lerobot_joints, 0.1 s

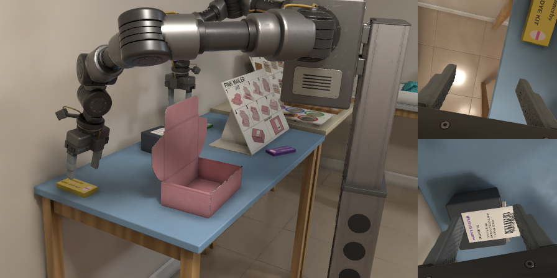R joints 99 27 -124 88 -61 9 76, 568 -258 168, -1 1 -100, -97 25 1, 65. L joints 91 41 -117 84 -52 -3 -61, 615 350 136, 23 -6 -97, -25 -97 0, 78. Torso joints 836. Base. Camera -16 1344 629, 26 -91 -33, -95 -29 5
{"right_j1.pos": 99.2, "right_j2.pos": 26.6, "right_j3.pos": -123.7, "right_j4.pos": 88.2, "right_j5.pos": -60.6, "right_j6.pos": 9.5, "right_j7.pos": 75.8, "right_grip.pos": 59, "left_j1.pos": 91.2, "left_j2.pos": 41.0, "left_j3.pos": -117.0, "left_j4.pos": 83.9, "left_j5.pos": -51.8, "left_j6.pos": -3.1, "left_j7.pos": -60.7, "left_grip.pos": 71, "t1.pos": 836.3, "forward.pos": 0.0, "left.pos": 0.0, "turn_left.pos": 0.0}

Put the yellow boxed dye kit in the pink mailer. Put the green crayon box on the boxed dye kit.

{"right_j1.pos": 99.2, "right_j2.pos": 30.9, "right_j3.pos": -126.4, "right_j4.pos": 83.4, "right_j5.pos": -59.1, "right_j6.pos": 11.5, "right_j7.pos": 67.4, "right_grip.pos": 59, "left_j1.pos": 89.2, "left_j2.pos": 33.2, "left_j3.pos": -116.5, "left_j4.pos": 72.6, "left_j5.pos": -51.4, "left_j6.pos": 0.5, "left_j7.pos": -62.2, "left_grip.pos": 71, "t1.pos": 836.3, "forward.pos": 0.0, "left.pos": 0.0, "turn_left.pos": 0.0}
